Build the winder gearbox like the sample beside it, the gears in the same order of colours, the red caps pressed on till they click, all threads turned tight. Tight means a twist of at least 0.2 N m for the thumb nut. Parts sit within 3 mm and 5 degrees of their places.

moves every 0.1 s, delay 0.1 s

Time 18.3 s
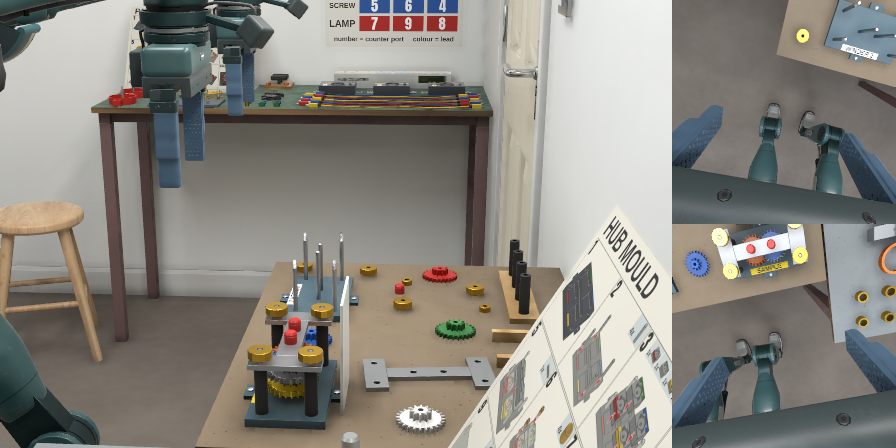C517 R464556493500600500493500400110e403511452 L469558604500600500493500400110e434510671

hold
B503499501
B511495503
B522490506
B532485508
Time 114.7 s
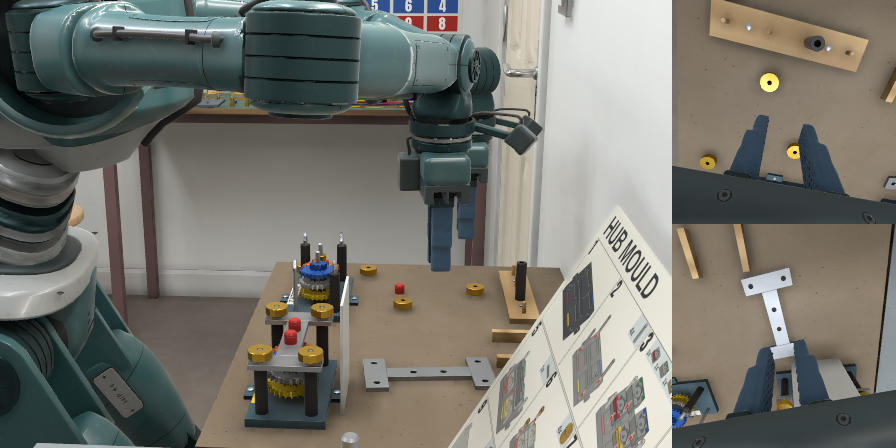C517 R531585503500600500501500400020e497520437 L552596565499600499492499400030e505529620

L535505491
L521504494
L510502498
hold
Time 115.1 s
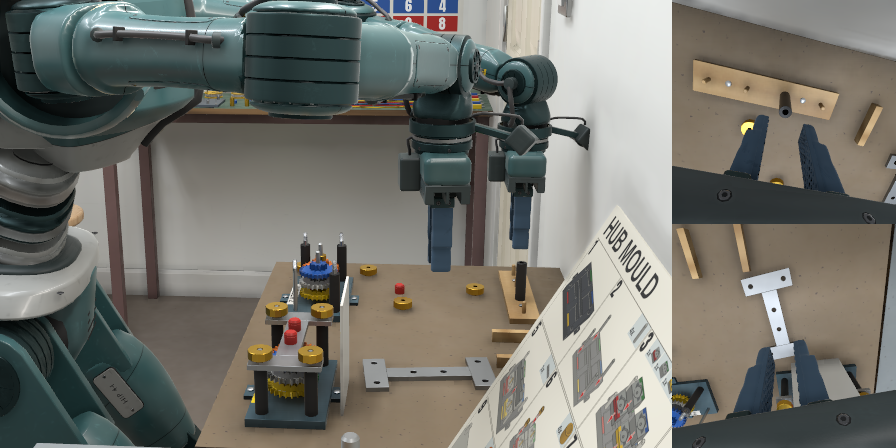C517 R531585503500600500501500400020e497520437 L565597561499600499491499400030e507531609

hold
hold
L501503500
L501507500
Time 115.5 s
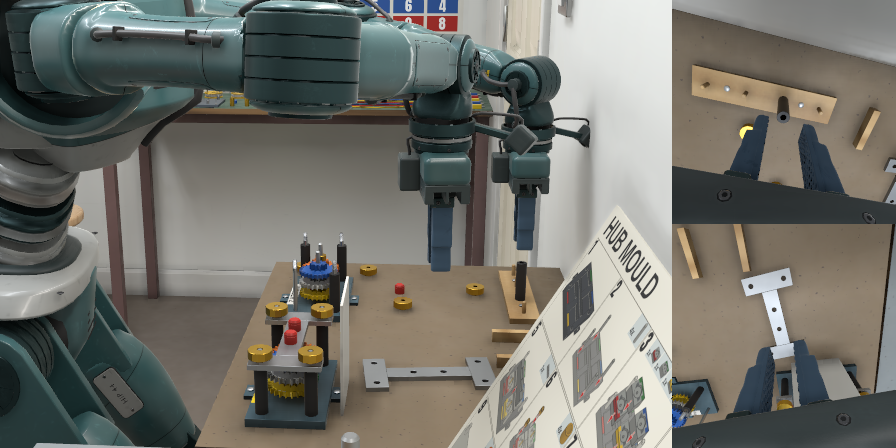C517 R531585503500600500501500400020e497520437 L566598561500600499491499400030e507531608

L500512500500501500500
L500516500
L500518500
L500517500
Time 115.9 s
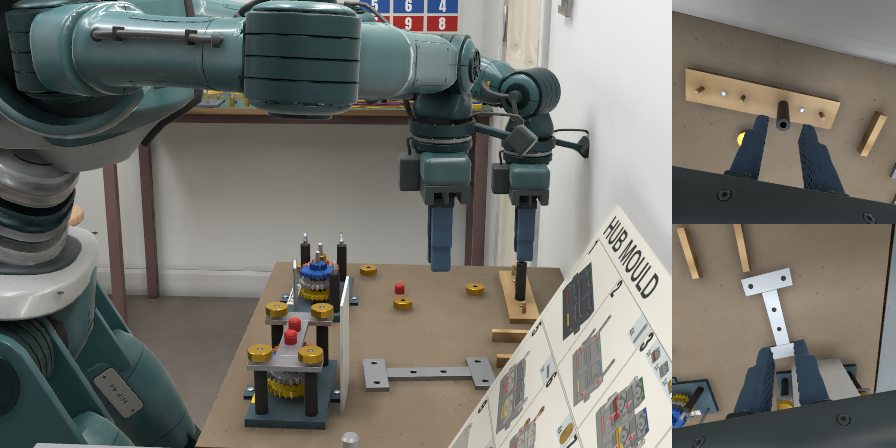C517 R531585503500600500501500400020e497520437 L566602561500600499491499400030e507534607

L500513500
L500508500
L500504500
hold
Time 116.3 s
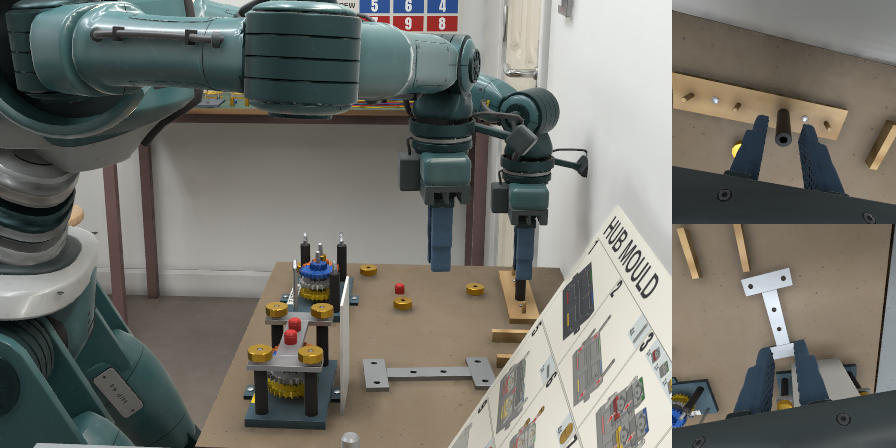C517 R531585503500600500501500400020e497520437 L566608561500600499491499400030e506537605

hold
L500500500500500500470
hold
hold
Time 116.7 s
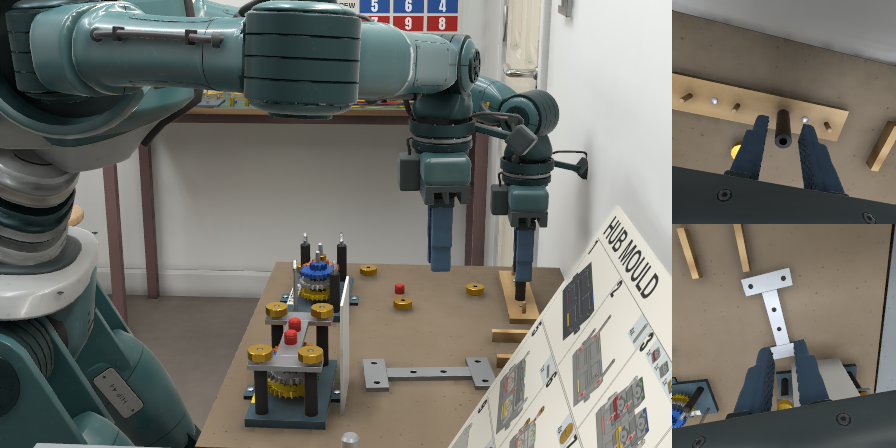C517 R531585503500600500501500400020e497520437 L566608561500600499491499400021e506537605

hold
hold
hold
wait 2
L500493500
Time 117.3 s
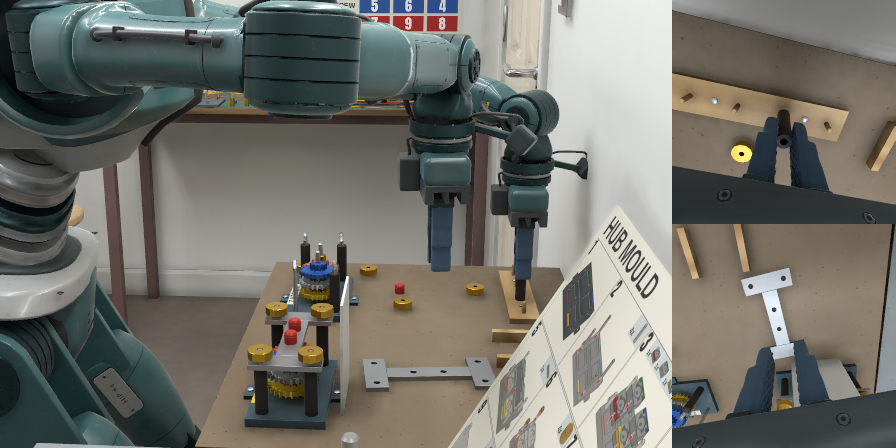C517 R531585503500600500501500400020e497520437 L566608561500600499491499400013e506537605

L499485500
L498472500
L494463499
L482464498500499501500
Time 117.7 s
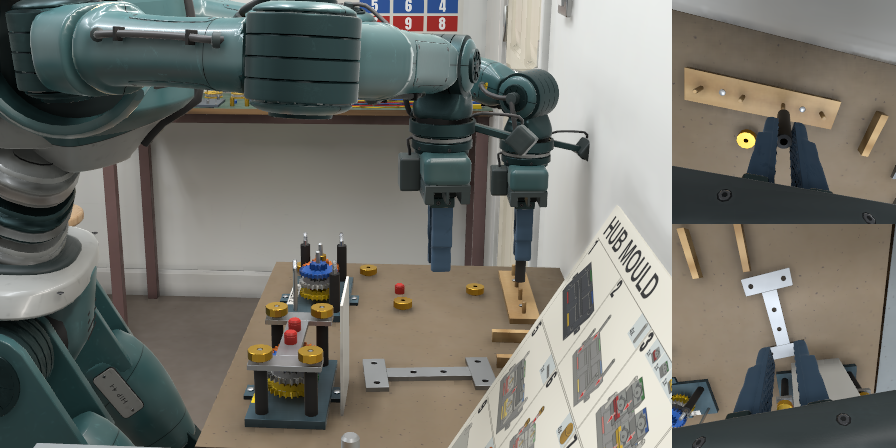C517 R531585503500600500501500400020e497520437 L565599561501600499491499400013e507533608

L467471496500498501500
L457483495500498500500e495485530
L451493494500497500500
L450498494500497501500
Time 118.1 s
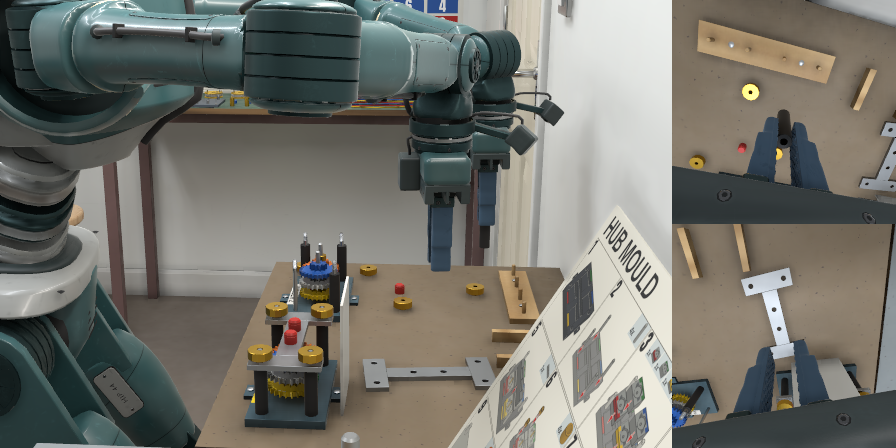C517 R531585503500600500501500400020e497519437 L550589560501600499493499400013e506525619

L450499494500498501500
L449499493500498501500
L449499493500497501500
L450499494500497501500
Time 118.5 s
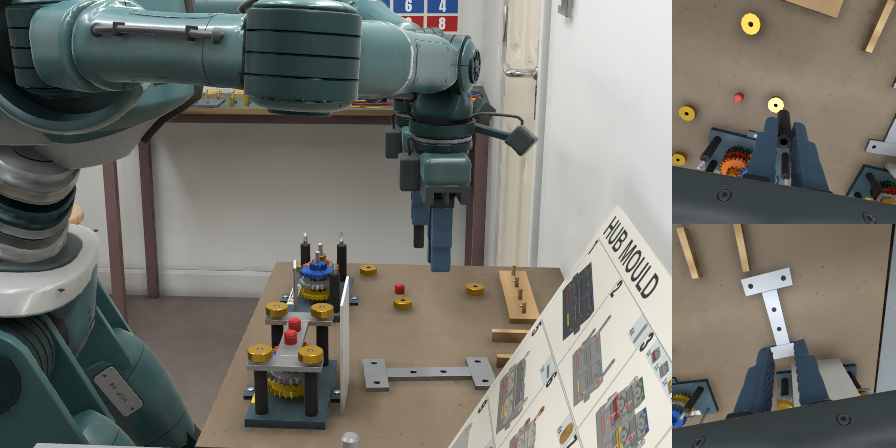C517 R531585503500600500501500400020e497519437 L525588557501600499498499400013e503523629

L449499494500497501500
L449499493500497501500e501496500
L450499493500498501500
L452499494500498501500
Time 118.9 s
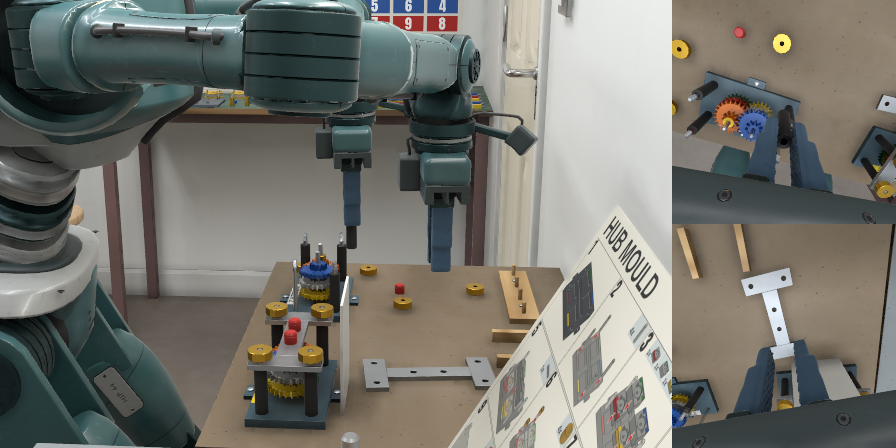C517 R531585503500600500501500400020e497519437 L505587555501600500502500400013e502522630

L458500495500498501500
L473505496
L487509498
L495507499
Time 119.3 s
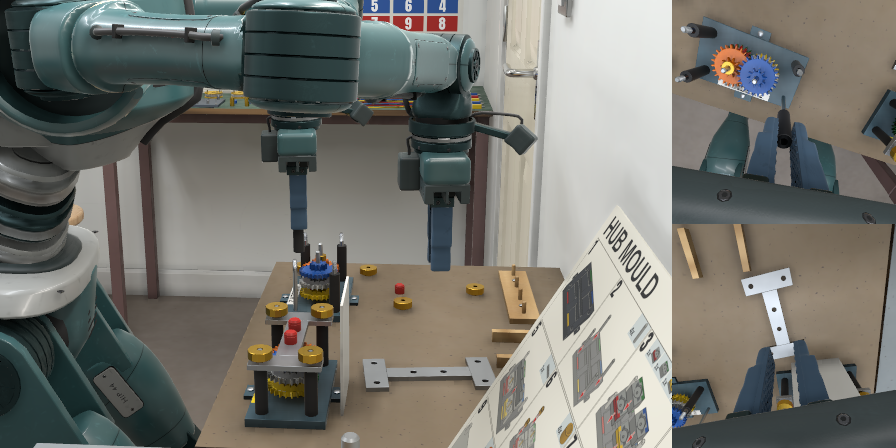C517 R531585503500600500501500400020e497520437 L490588553500600500503500400013e504523627

hold
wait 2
L501501500
L501503500
L500504500
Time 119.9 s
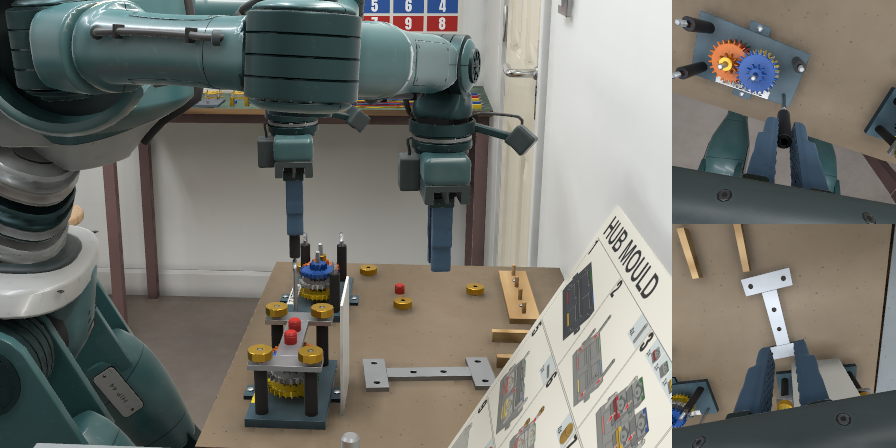C517 R531585503500600500501500400020e497520437 L489590553500600500503500400013e504524626

L500504500
L500504500
hold
hold
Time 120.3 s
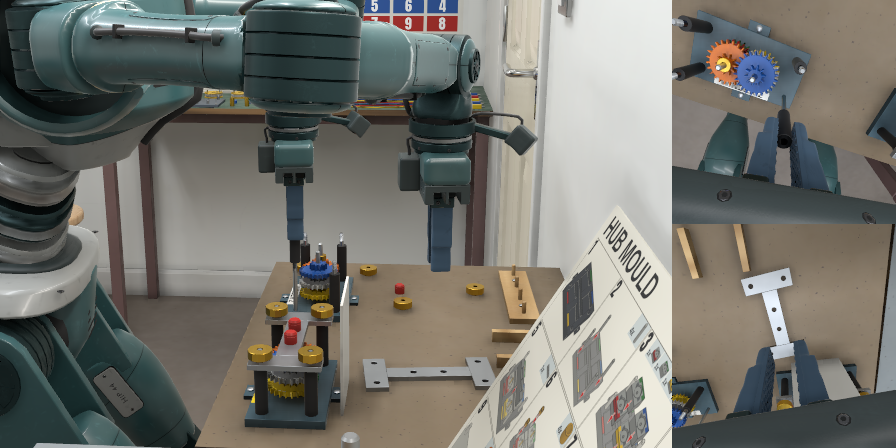C517 R531585503500600500501500400020e497520437 L489591553499600500504500400013e504525626

hold
L500506500
L500513500
L500521500
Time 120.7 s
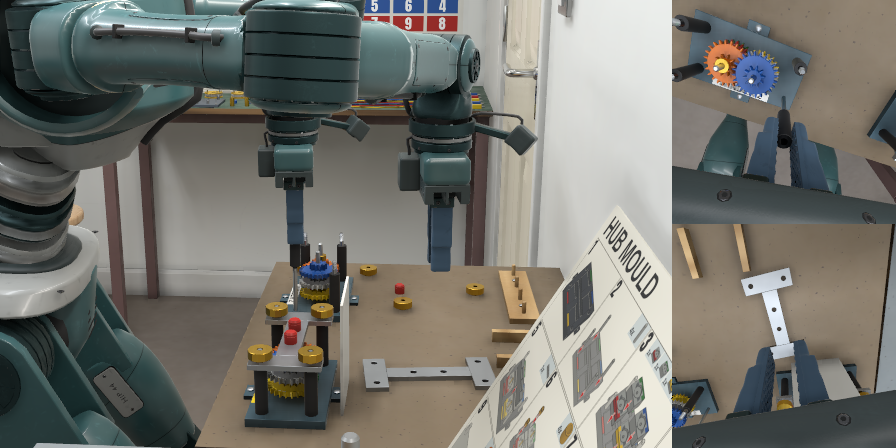C517 R531585503500600500501500400020e497520437 L489594553499600500504500400013e504527626

L500525500
L500526500
L500523500
L501517500
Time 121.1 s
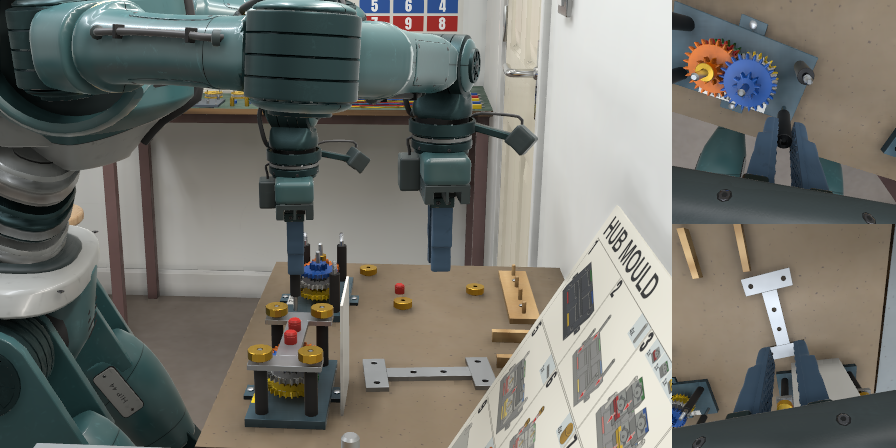C517 R531585503500600500501500400020e497520437 L489604552499600500504500400013e503532625

L500511500
L500505500
L500502500500499500510
L501501500500499500507
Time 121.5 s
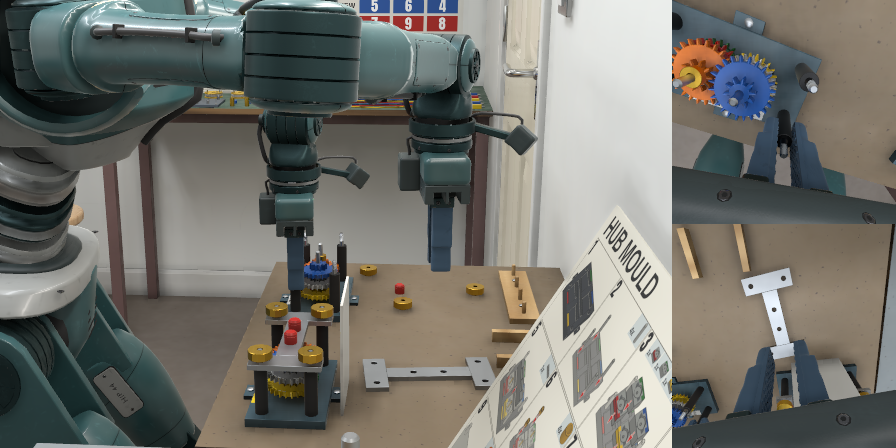C517 R531585503500600500501500400020e497520437 L489608552499600500504500400013e503535625

hold
hold
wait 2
R498505505500500505522 L500493500
R495512509500500511500 L500484500
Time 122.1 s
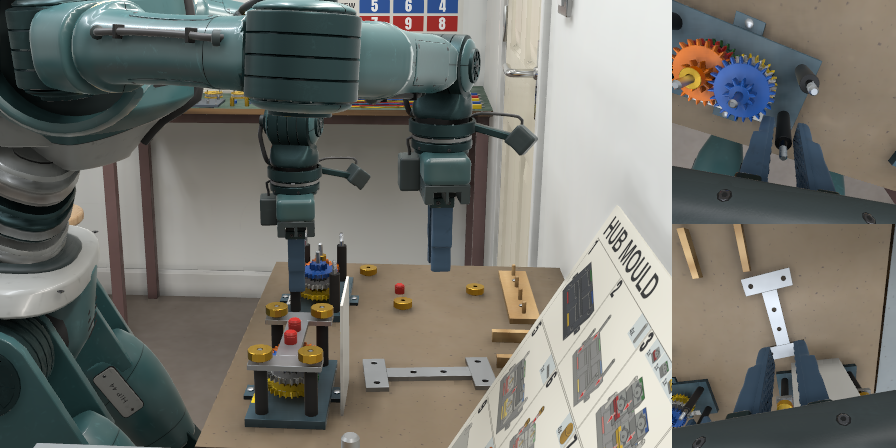C517 R531585503500600500501500400020e497520437 L489608552499600500504500400020e503535625

R495523509499499511500 L500472501
R496533506499500508500 L500461503
R498539503500500504500 L500458513
R500540501e503516506 L501463526
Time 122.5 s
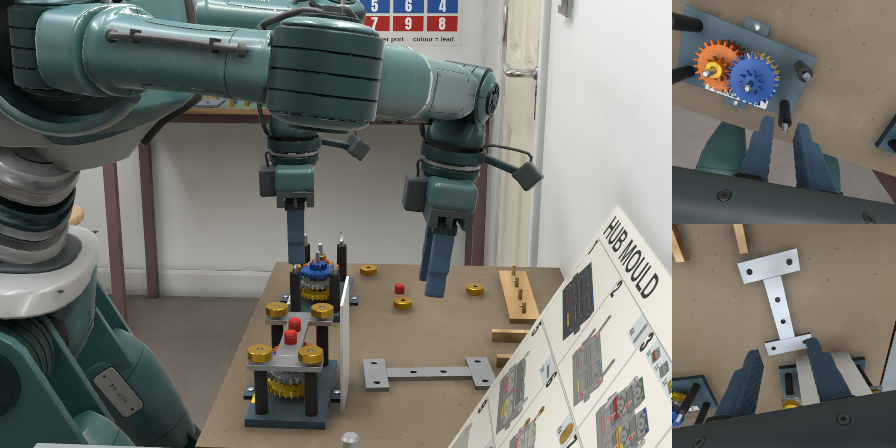C517 R529594506485599499502499400042e502525443 L490596553500600500504500400020e503528627

R500532501e503511506 L502477539
R500521500 L502491548501499500500
R500510500 L502498552e466493550
R500503500 L502499552
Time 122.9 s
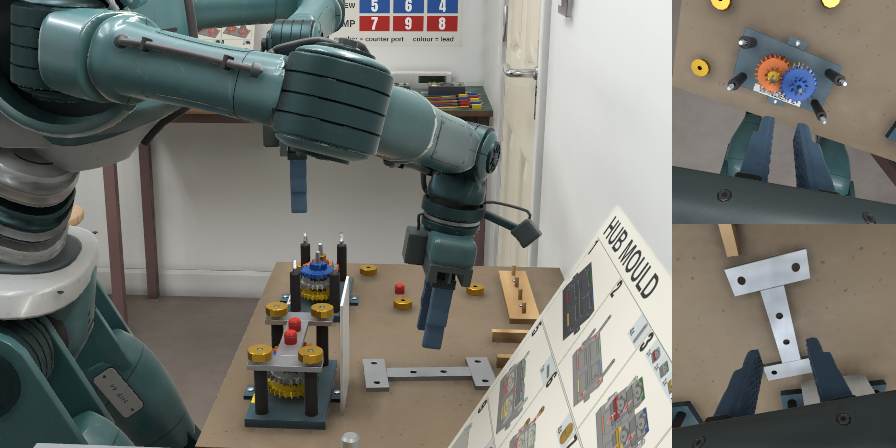C517 R529609506484599499502499400042e503530445 L490586572500600500505500400020e491520650

L502499553500499500500
L502500552
L502500551501499500500
L502499552501499500500
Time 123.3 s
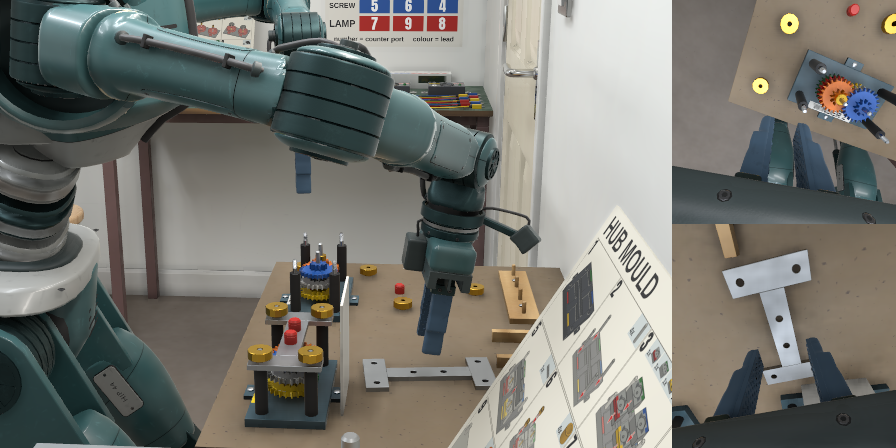C517 R529609507484599499502500400042e503530445 L491585595500600499506499400020e468520669

L503499553
L503499552501499500500
L503499549
L502499544500499500500
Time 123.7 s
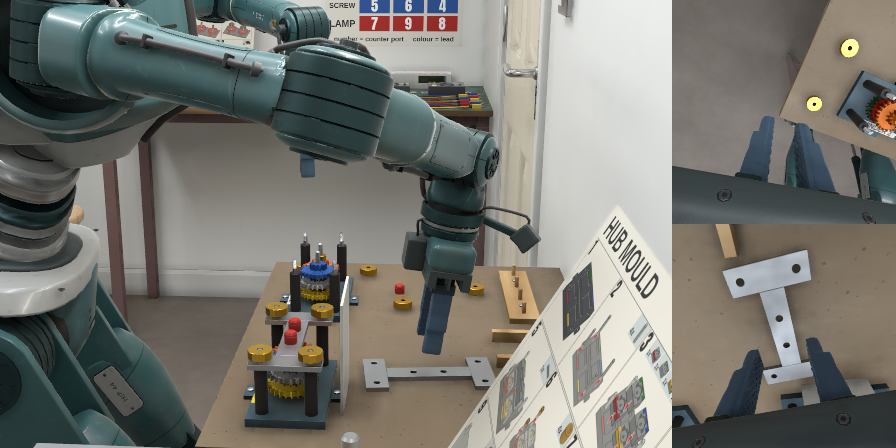C517 R529609507484599499502500400042e503530445 L493585618500600499508499400020e444521678

L501500532
L501500520
L501500509
hold
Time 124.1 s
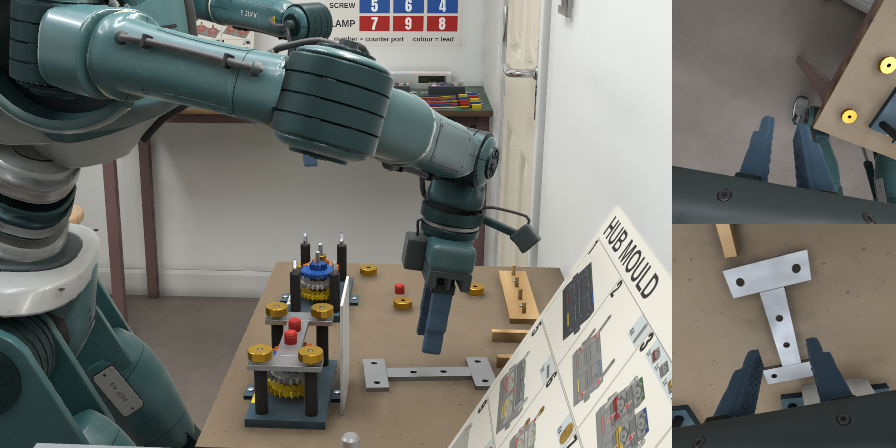C517 R529609507484599499502500400042e503530445 L493584630500600499508499400020e436522679

hold
R500504500
R500510500 L500500500
R500516500
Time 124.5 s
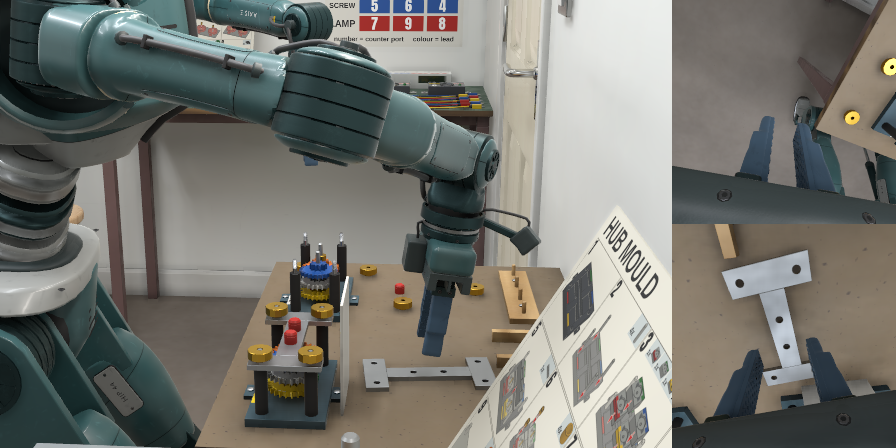C517 R529611507484599499502500400042e503530446 L493585630500600499508499400020e436522679

R501520500
R501517500
R500511499500500500460
R500506500500500500460
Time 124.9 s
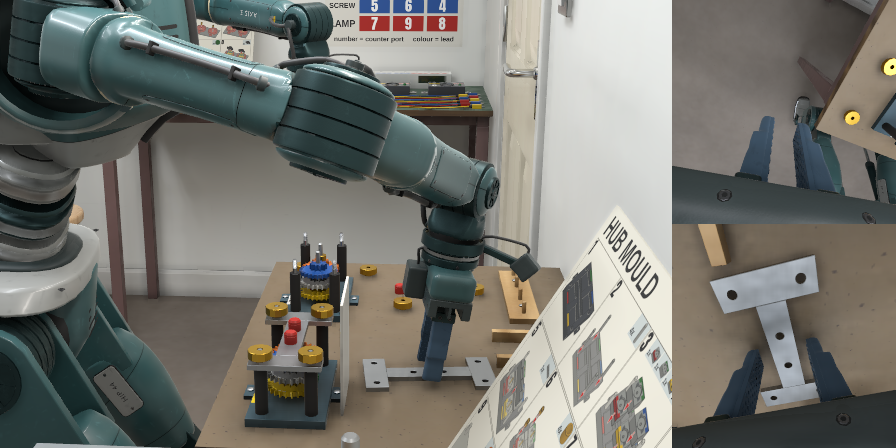C517 R529618506484599499502500400041e503534447 L493585630500600499508499400020e436522679

R500502500500500500462
R500500500
hold
hold
R500493500
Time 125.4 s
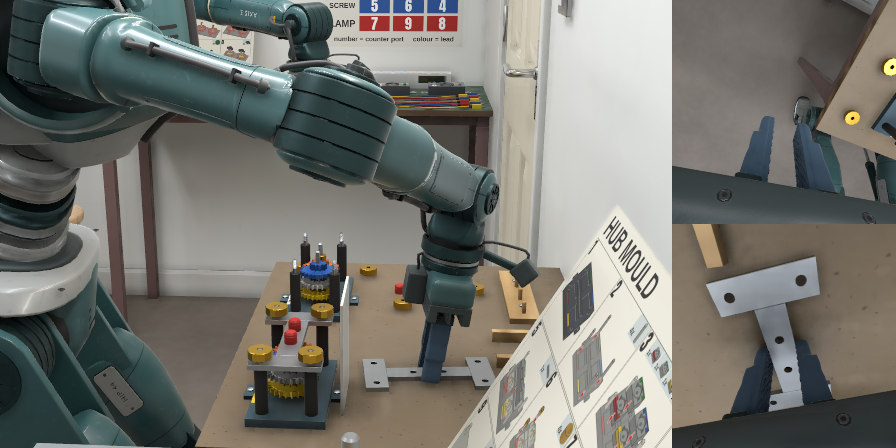C517 R529619506484599499502499400023e503535447 L493585630500600499508499400020e436522679

R500483500
R500469500
R500457500
R500450500
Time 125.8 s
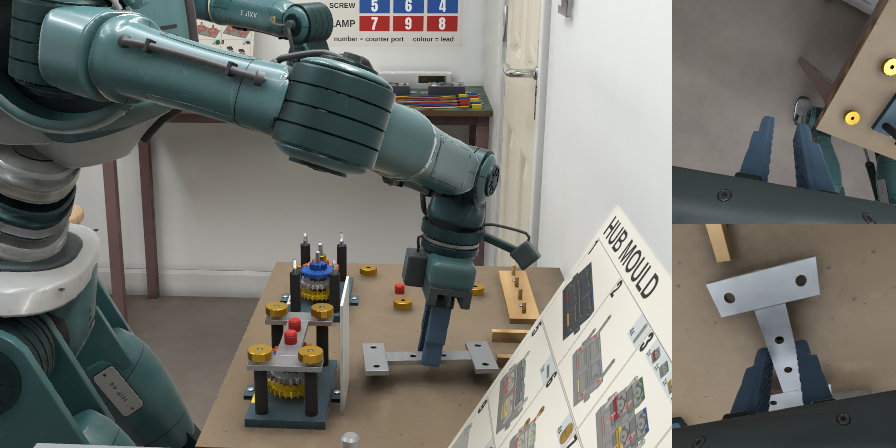C517 R529609506484599499502500400023e502529445 L493585630500600499508499400020e436522679

R499448500
R499447501
R498449503500501501500
R494461511500507501500
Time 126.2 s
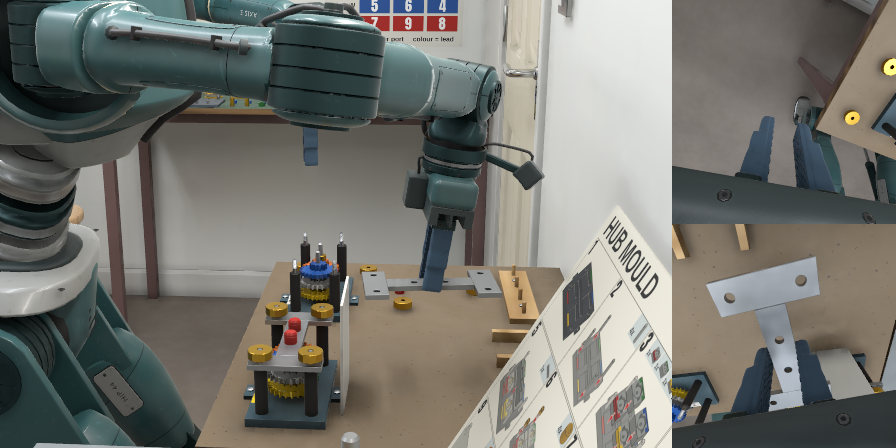C517 R529589507485599499502500400023e501522443 L493585630500600499508499400020e436522679

R490476520500514500500
R485493529500523500500e507492512
R481505537500530500500
R479511541500534500500
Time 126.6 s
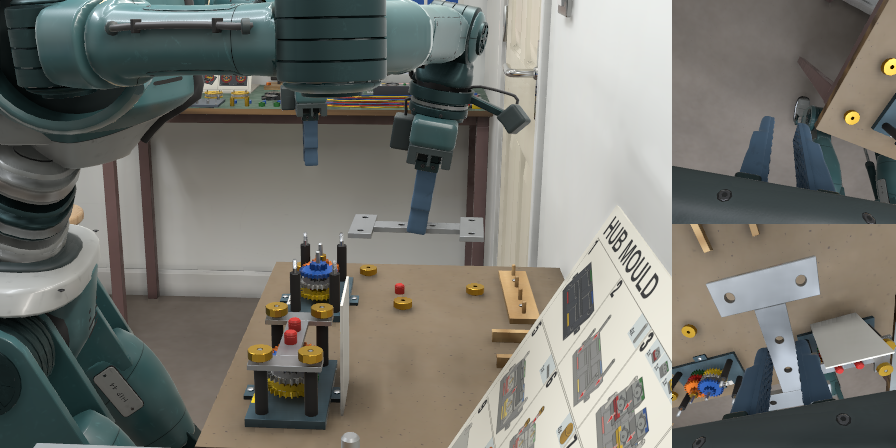C517 R524578517485599503474499403023e504516447 L493585630500600499508499400020e435523679

R478514543501535500500
R477515544501535500500
R477514544501535500500
R477514544501535500500
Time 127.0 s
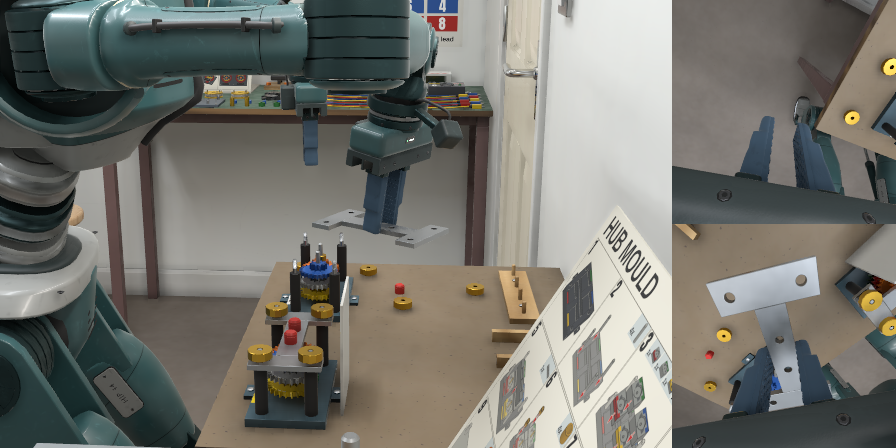C517 R515583534488599510434499425023e509518455 L493584630500600499508499400020e435523679

R477515543501536500500
R478515543500535500500e511504541
R478514542500534500500
R481513537501533500500
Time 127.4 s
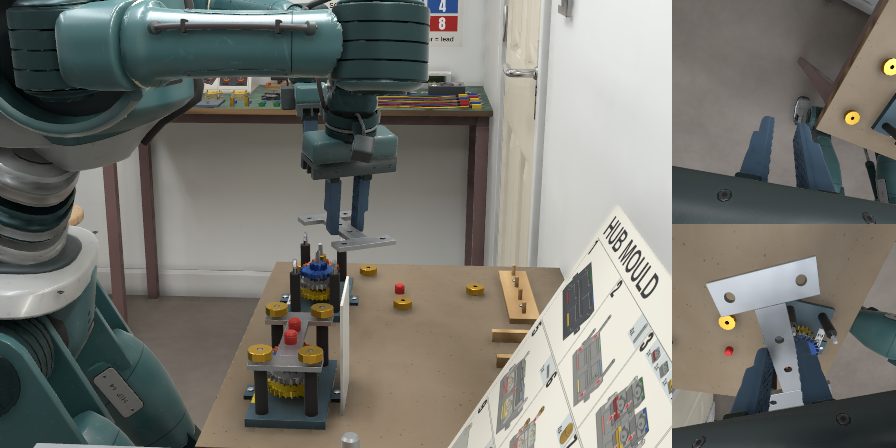C517 R504591555496599515403500475023e515521477 L493584630500600499508499400020e435522679

R485511530501529500500
R491512519500517500500
R495513509
R498508503
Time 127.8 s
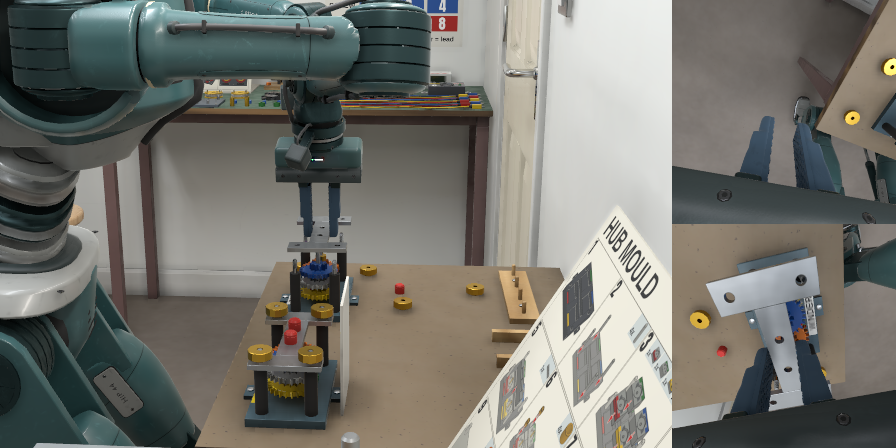C517 R498596567501599515400500509023e515525488 L493585630500600499508499400020e435522679

hold
hold
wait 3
R501499499
hold
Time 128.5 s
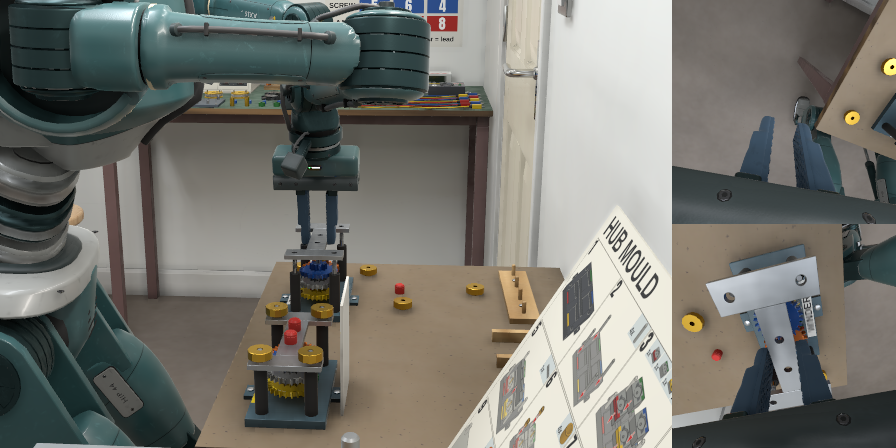C517 R498598567501599515400500509023e515526488 L493585630500600499508499400020e435522679

hold
hold
R499500501
R499502501
R500504501
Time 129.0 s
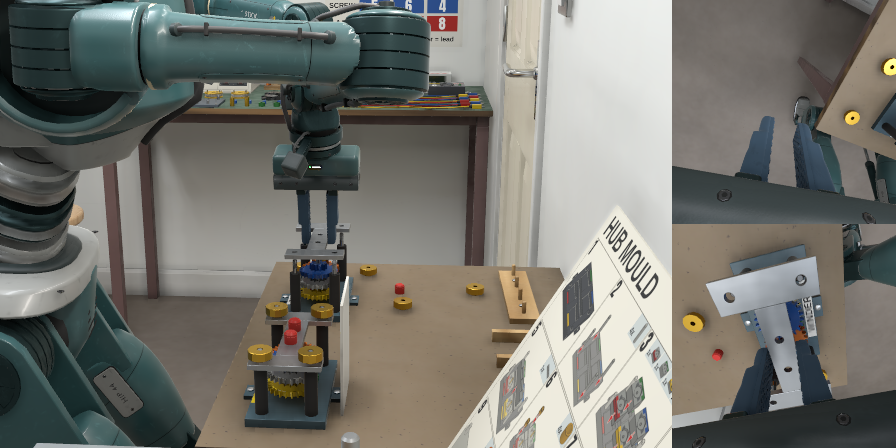C517 R498598567501599515400500509023e515526488 L493585630500600499508499400020e435522679

R500505500
R500505500
R500505500
R500505500
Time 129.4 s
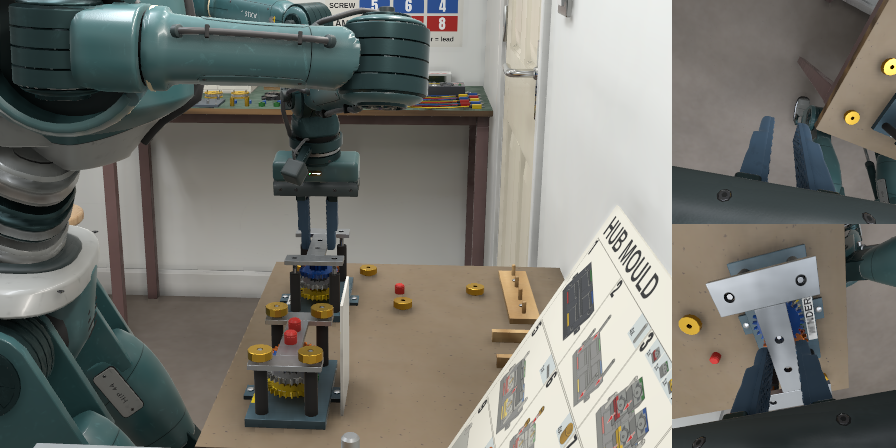C517 R498600567501599515400500509023e515527488 L493585630500600499508499400020e435522679

R500505500
R500505500
R500505500
R500504500
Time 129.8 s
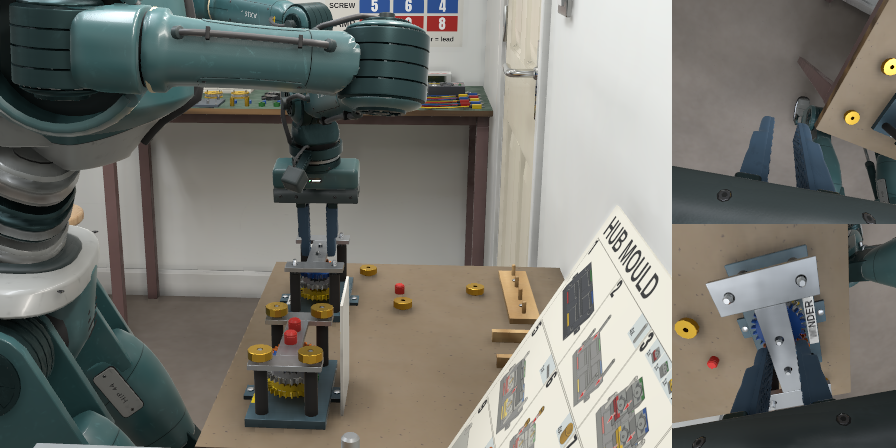C517 R498603567501599515400500509023e515529489 L493585630500600499508499400020e435522679

hold
hold
R500500500500500500510
R500500500500500500509
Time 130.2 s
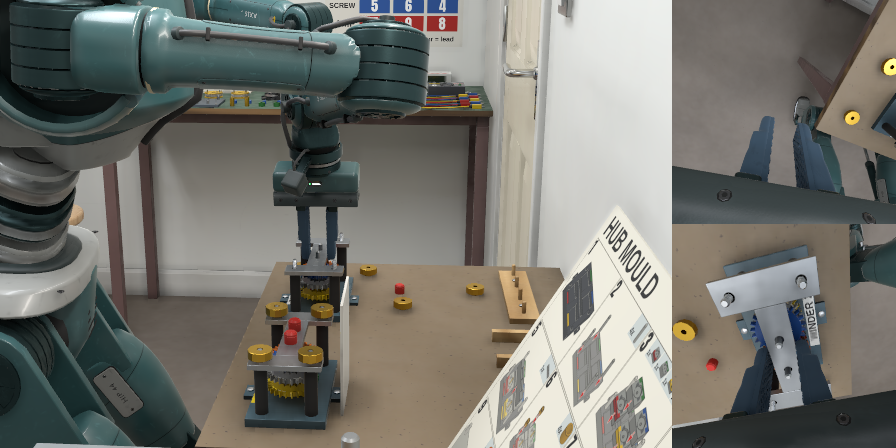C517 R498603567501599515400500509024e515529489 L493585630500600499508499400020e435522679

hold
hold
hold
R501495500
R502488500
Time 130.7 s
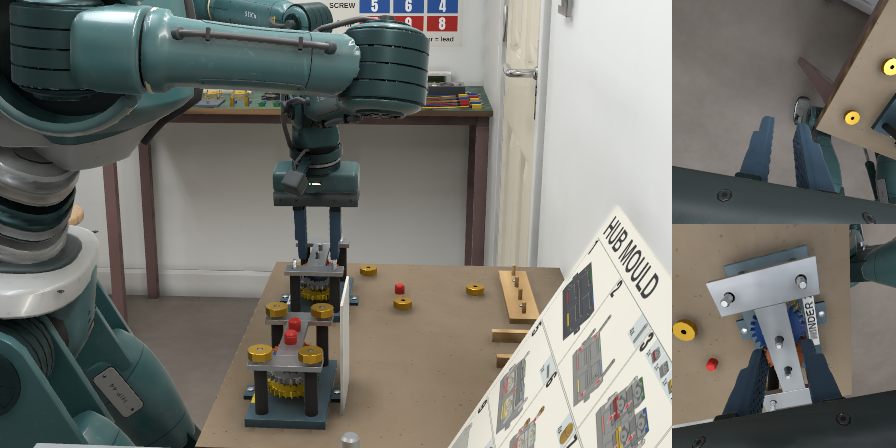C517 R498603567501599515400500509032e515529489 L493585630500600499508499400020e435522679

R508483502500495500500
R515481504499487500500
R523490506496474499500
R527503508494459498496
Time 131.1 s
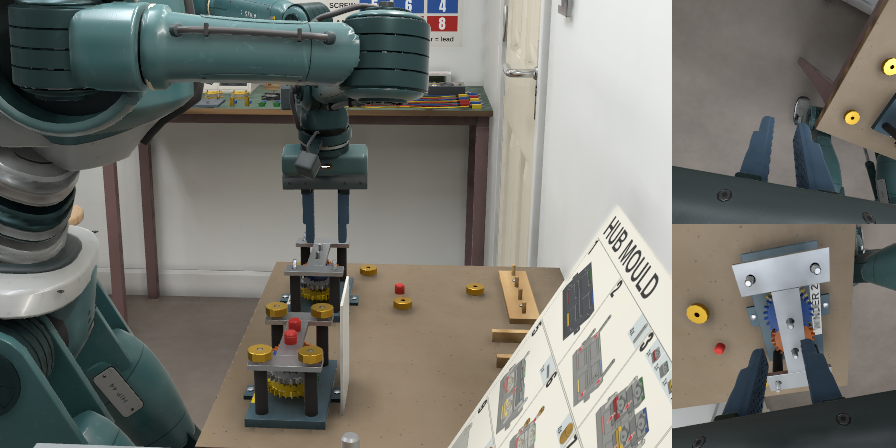C517 R503596569499599514400500494032e515524490 L493584630500600499508499400020e435522679

R532512509494452498500
R537516510494451497500
R537517509495452496500
R533516509497455495500
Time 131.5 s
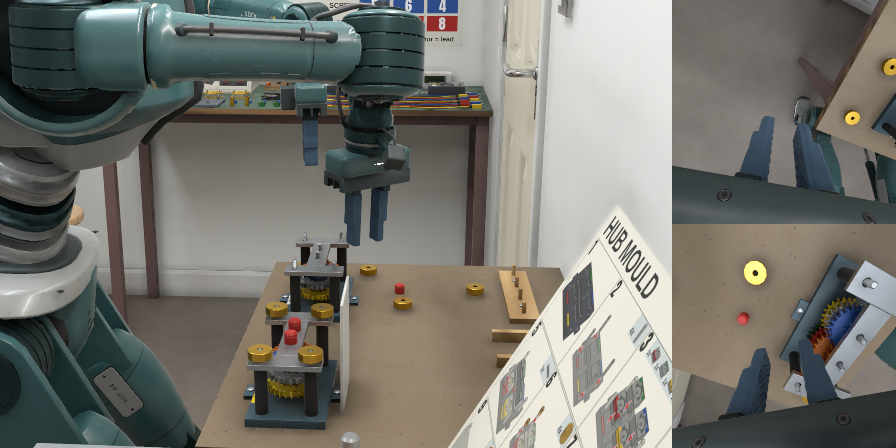C517 R518601573497600503428500430028e514528500 L493584630500600499508499400020e435522679

R522515506498470496500
R511514503
R504509501
hold
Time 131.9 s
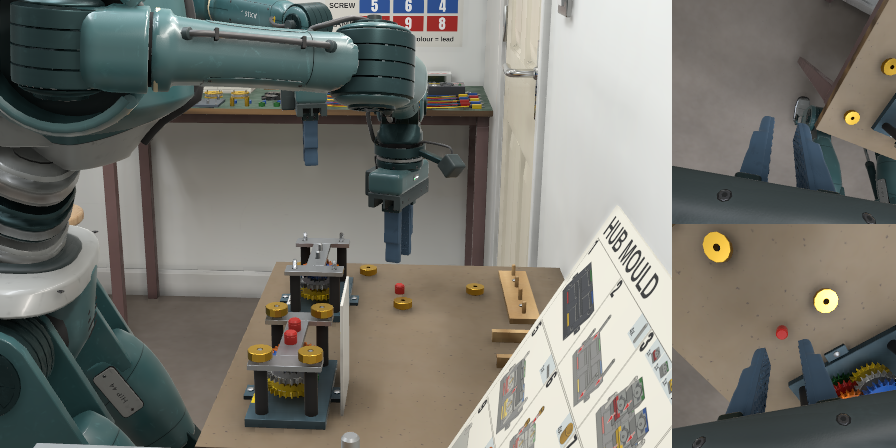C517 R526607575500600500457500410028e513530504 L493585630500600499508499400020e435522679

hold
R500503500
R501507500
R500512501
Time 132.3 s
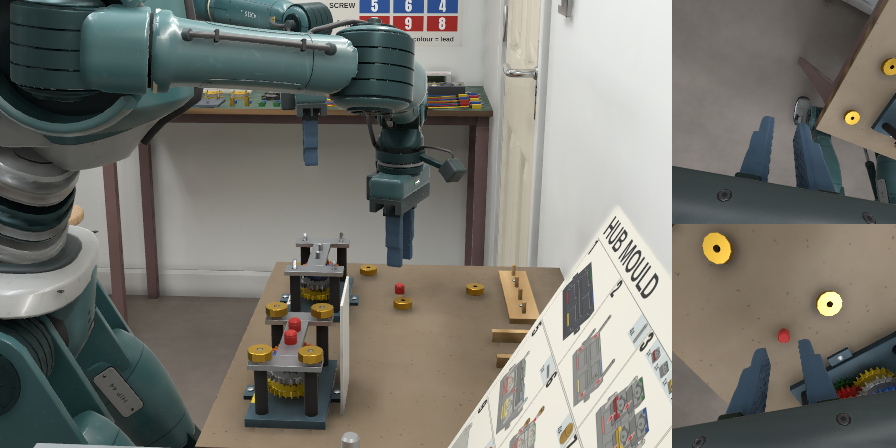C517 R526609575500600500457500410028e513532504 L493585630500600499508499400020e435522679

R500516501
R500518500500499500500
R500516500
R500512500
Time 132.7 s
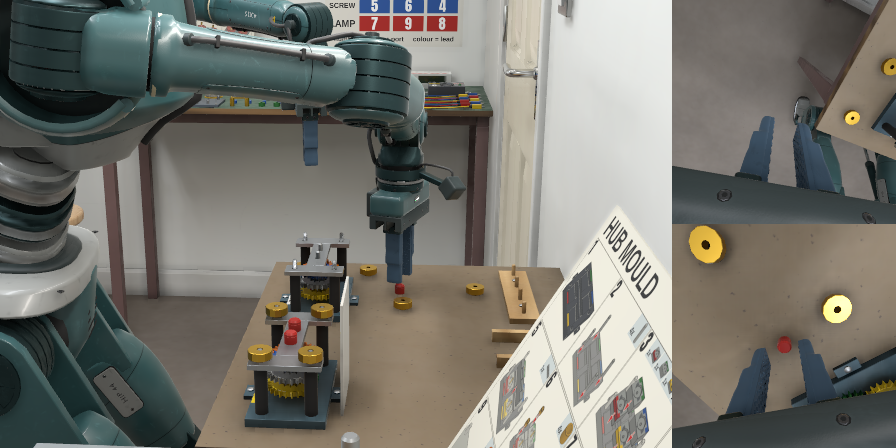C517 R526616575500600500458500409028e512536506 L493585630500600499508499400020e435522679

R500508500
R500504500
hold
hold
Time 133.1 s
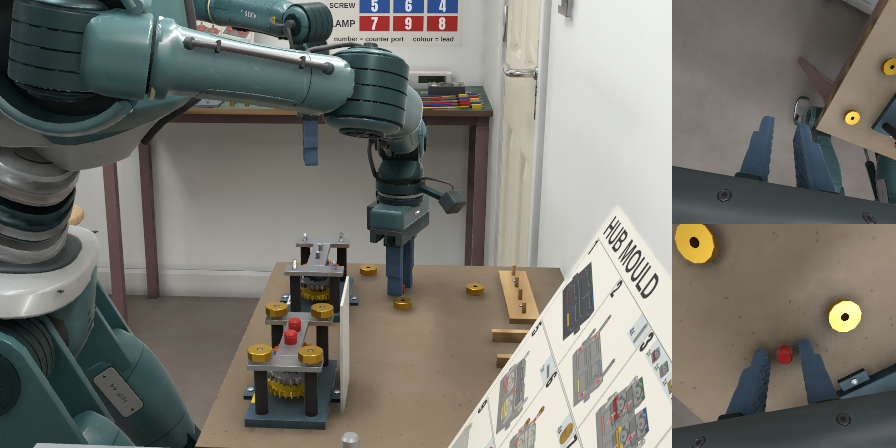C517 R526619575500600500458500409028e511537506 L493585630500600499508499400020e435522679

R500500500500500500472
hold
hold
hold
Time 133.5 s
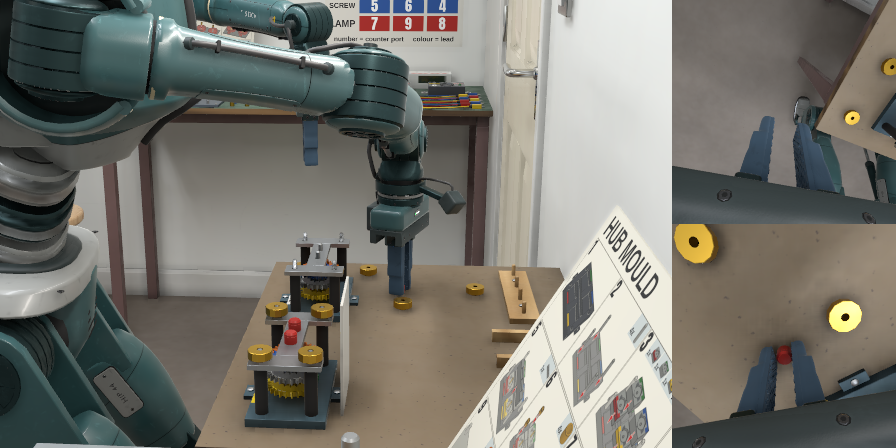C517 R526619575500600500458500409013e511537506 L493585630500600499508499400020e435522679

hold
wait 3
R500492500
R499482500
R497468499
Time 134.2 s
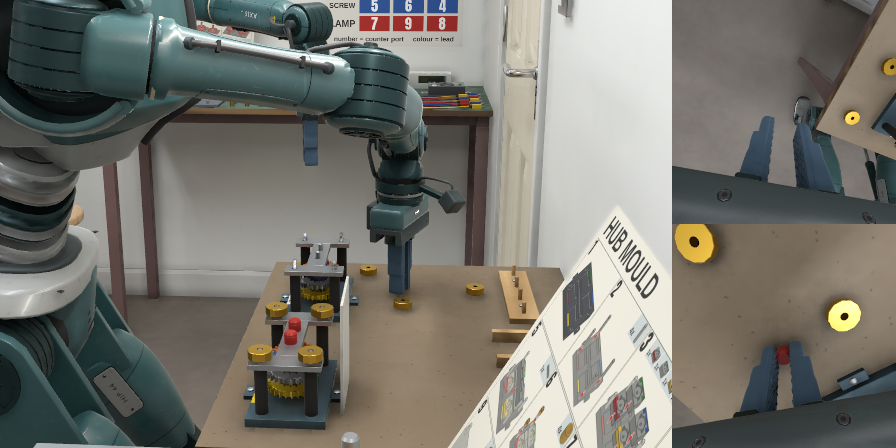C517 R526616575500600500458500409013e512535506 L493585630500600499508499400020e435522679

R493459499
R484463498500495500500
R473473497500489501500
R463482495500485501500
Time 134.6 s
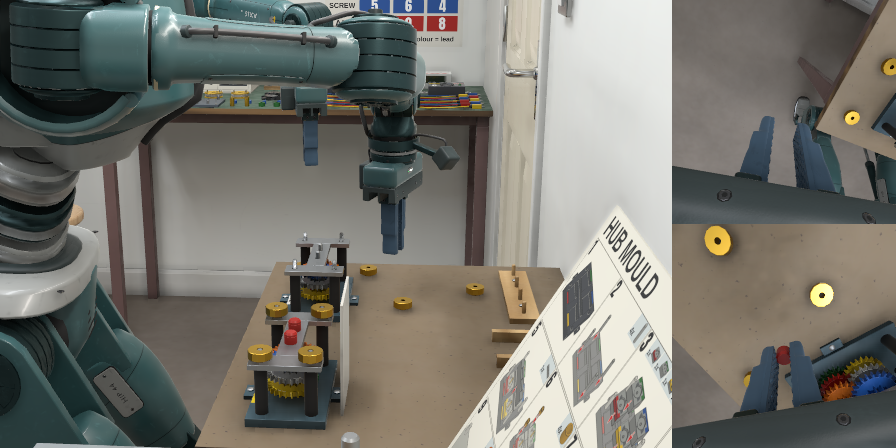C517 R521601574501600500463501407013e514526501 L493585630500600499508499400020e435522679

R456488494500483500500
R458492495500484500500
R467496496499486500500
R478503498499492501500
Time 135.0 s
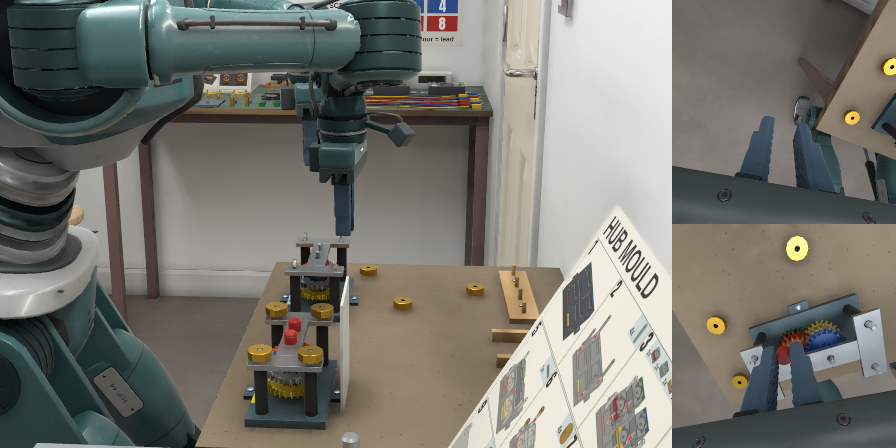C517 R505596572501600501483501401013e514523500 L493584630500600499508499400020e435522679

R488508499500497501500
R495507499
hold
hold
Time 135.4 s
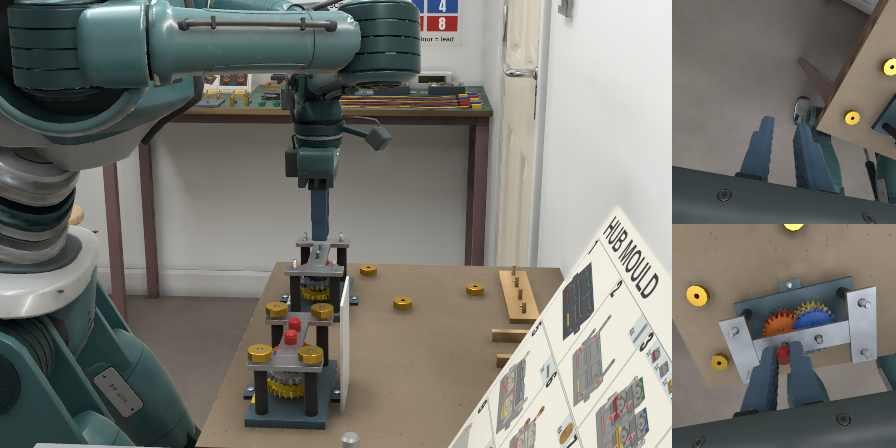C517 R498598571500600500491500400013e514524501 L493585630500600499508499400020e435522679

hold
R501501500
R501503500
R500504500
R500505500
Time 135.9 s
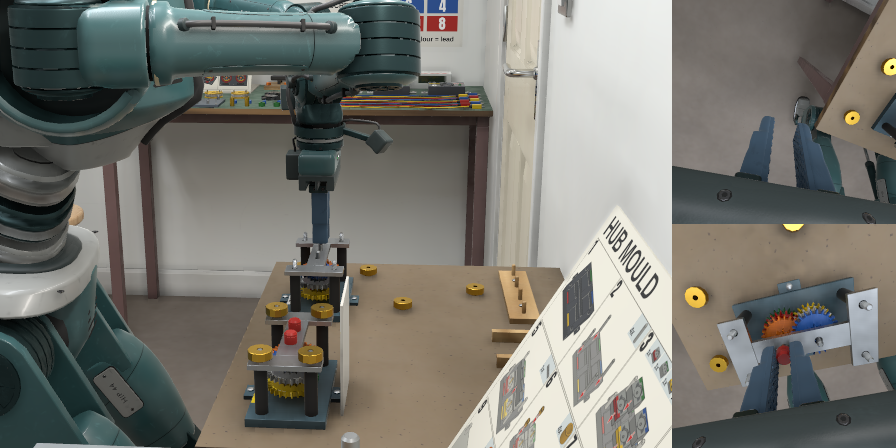C517 R498599571500600500491500400013e514524501 L493585630500600499508499400020e435522679

R500506500
R500506500
R500506500
R501506500
